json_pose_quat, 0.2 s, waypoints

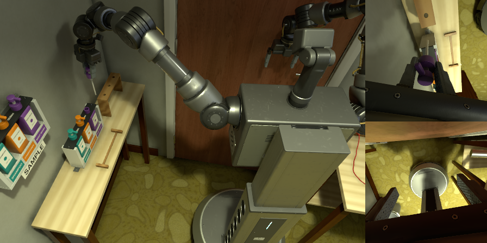R 453 -69 290, 0 0 -100, 0 -100 0, 110. L 321 768 306, -11 9 -99, -60 -80 0, 31. Base. Camera -594 380 1107, 64 -1 -77, 2 -100 3
{"right": {"position": [0.453, -0.069, 0.290], "rotation": [0.000, 1.000, 0.000, 0.000], "gripper": 0.110}, "left": {"position": [0.321, 0.768, 0.306], "rotation": [0.025, -0.946, 0.317, 0.068], "gripper": 0.031}, "base": [0.000, 0.000, 0.000]}

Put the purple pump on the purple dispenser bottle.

{"right": {"position": [0.452, -0.069, 0.290]}, "left": {"position": [0.296, 0.775, 0.310], "rotation": [0.006, -0.990, 0.122, 0.076], "gripper": 0.000}}
